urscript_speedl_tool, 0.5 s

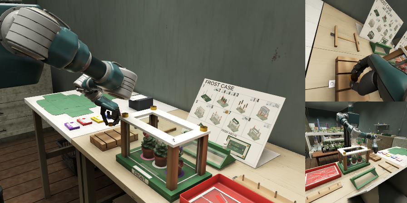R -190 480 1170, 1 100 0, 99 -1 11, 18, tips 14 30 124, 24 63 126, 6 62 125, -10 40 58, -21 40 53. Base. Camera 565, 0 30 95, 100 -1 0

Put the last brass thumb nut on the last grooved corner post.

speedl(in_tool([-0.013, 0.008, -0.227, 0.01, 0.00, -0.03]), a=5)
rq_move(249)
set_thumb([0.002, 0.008, -0.005])
set_index([-0.002, -0.006, -0.002])
set_middle([0.000, -0.004, -0.002])
set_ring([-0.001, 0.004, -0.004])
set_little([-0.001, 0.002, -0.004])
set_base([0.000, 0.000, 0.000])
